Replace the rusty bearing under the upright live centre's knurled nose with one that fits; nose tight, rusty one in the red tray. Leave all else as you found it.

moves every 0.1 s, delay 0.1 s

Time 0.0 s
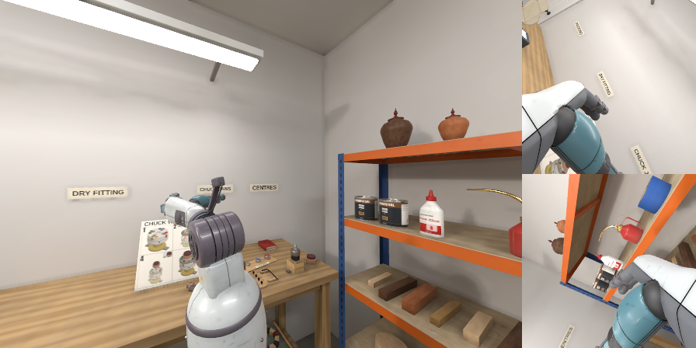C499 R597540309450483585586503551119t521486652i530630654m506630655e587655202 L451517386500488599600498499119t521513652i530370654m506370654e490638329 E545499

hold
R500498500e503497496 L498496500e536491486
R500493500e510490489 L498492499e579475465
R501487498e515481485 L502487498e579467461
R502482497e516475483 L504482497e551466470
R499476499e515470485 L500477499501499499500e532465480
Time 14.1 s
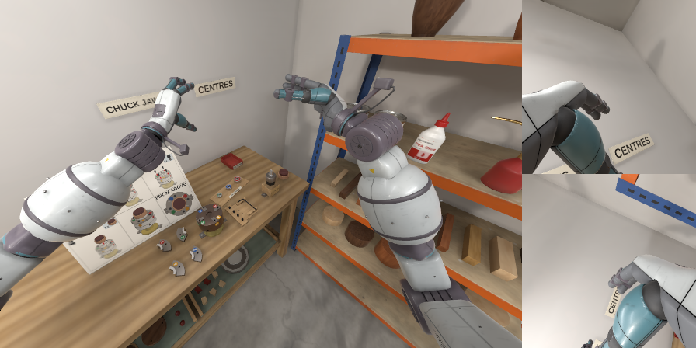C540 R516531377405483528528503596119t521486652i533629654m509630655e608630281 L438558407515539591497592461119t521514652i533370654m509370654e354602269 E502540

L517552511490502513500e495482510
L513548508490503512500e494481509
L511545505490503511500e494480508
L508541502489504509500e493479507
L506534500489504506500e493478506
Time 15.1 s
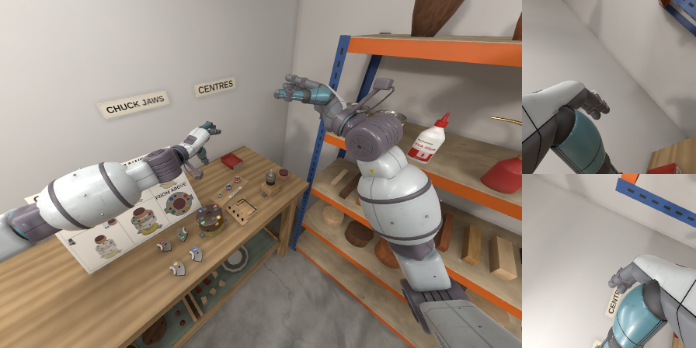C540 R516532378405483528528503596119t521486652i533629654m509630655e608630281 L447597410510569572471571436119t521514652i533370654m509370654e349584276 E502540

L499509495492502498500e495484501
L499508495492501497500e495486501
L498506495493501497500e496488500
L498505496494501498500e496489500
L498504496495500498500e497490500
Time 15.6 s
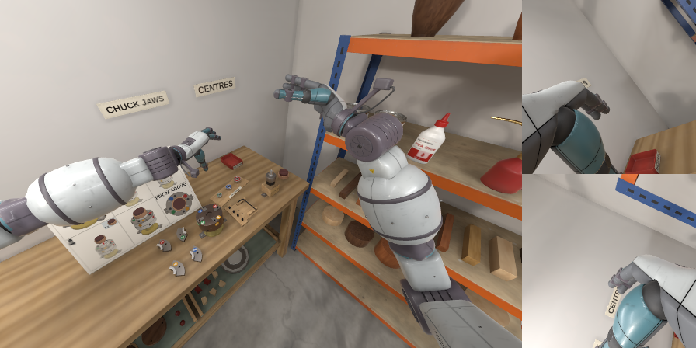C540 R516532377405483528528503596119t521486652i533629654m509630655e608630281 L446603407515578561472562427119t521514652i533370654m509370654e346577276 E502540

L499503496496500498500
L499502497496500498500
L499502498
L499502499498500499500
L499502499
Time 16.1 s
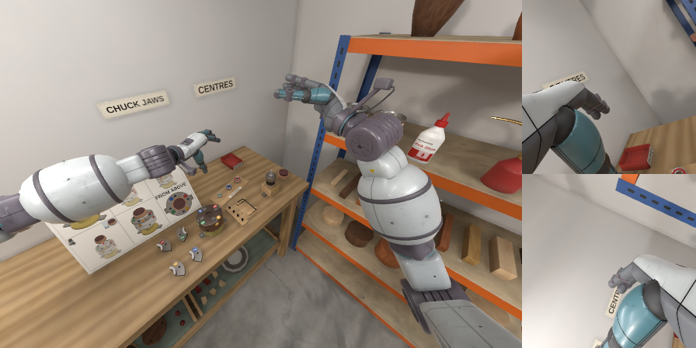C540 R516531377405483528528503596119t521486652i533629654m509630655e608630281 L446604405517581556474558423119t521514652i533370654m509370654e345574276 E502540

L499500499499500500500
hold
hold
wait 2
R498500500500499501500
R496499499499498502500
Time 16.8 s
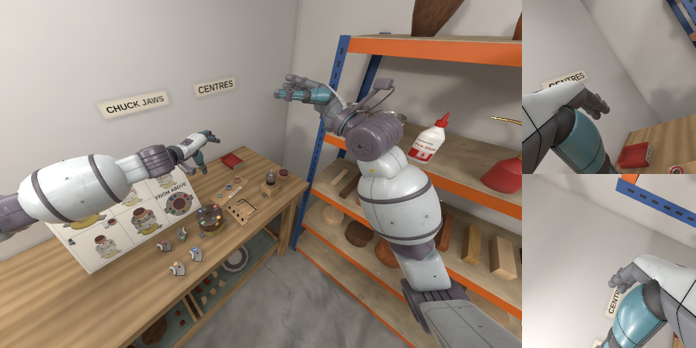C540 R516531377405483528528503596119t521486652i533629654m509630655e608630281 L445605405518582555474557422119t521514652i533370654m509370654e345573276 E502540

R492498497498496504500e500499502
R489496496498494506500e501497502
R487496495498493507500e501497503
R485495494497491509500e500498504
R483495494495490511500e500498504
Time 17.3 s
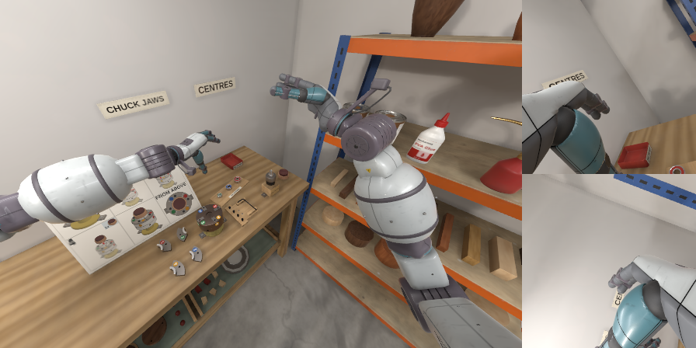C540 R513530376405477522521507598119t521486652i533629654m509630655e608629282 L445605405518582555474557422119t521514652i533370654m509370654e345573276 E502540

R481493493494488513500e499496505
R480492492493487514500e499495505
R480493492491485516500e499496506
R480491492490484518500e500495507
R481492493488483519500e500495507
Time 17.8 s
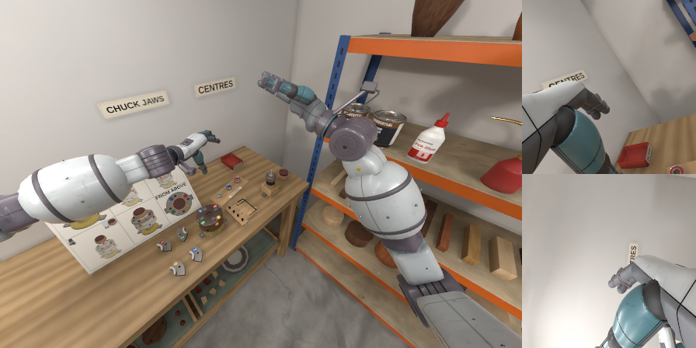C540 R503526371411455504494521598119t521486652i533629654m509630655e607628285 L445605405518582555474557422119t521514652i533370654m509370654e345573276 E502540

R482492494486483520500e500494507
R483492496484482521500e499494508
R485492498482481522500e499493509
R487495503480481523500e499493509
R489497507478481524500e500492509
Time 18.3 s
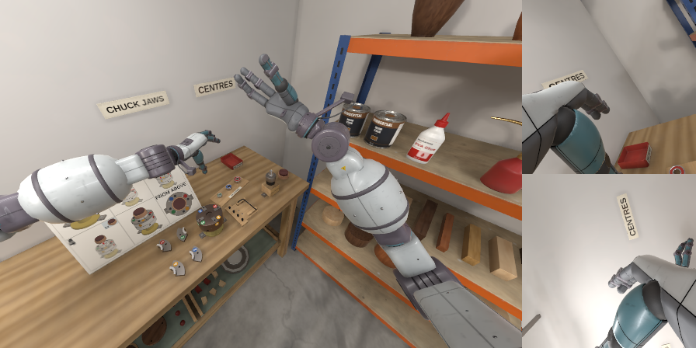C540 R495520368430429495459534585119t521486652i533629654m509630655e606625289 L445605405518582555474557422119t521514652i533370654m509370654e345573276 E502540

R491500512476482525500e499492510
R492505517473482526500e499492509
R493511522471482526500e499492510
R494517528469483526500e499491510
R495526533467485526500e501489510 L500501500
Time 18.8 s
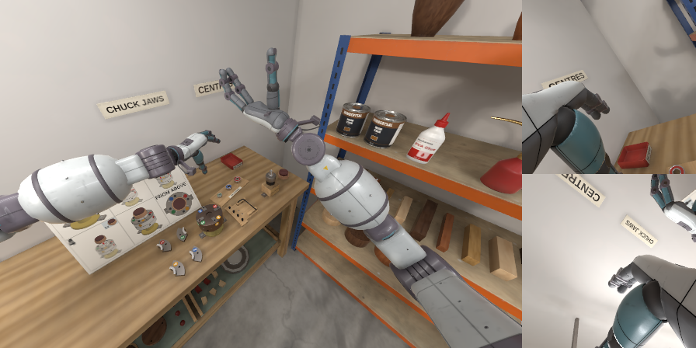C540 R491519376471406518416534543119t521486652i533629654m509630655e605621294 L445604405518582555474557422119t521514652i533370654m509370654e345573276 E502540

R495532536465487526500e502486511
R495543539463488526500e503486511
R495553540462490526500e502486512
R495561540461493526500e502485512
R496570537460496525500e502485512
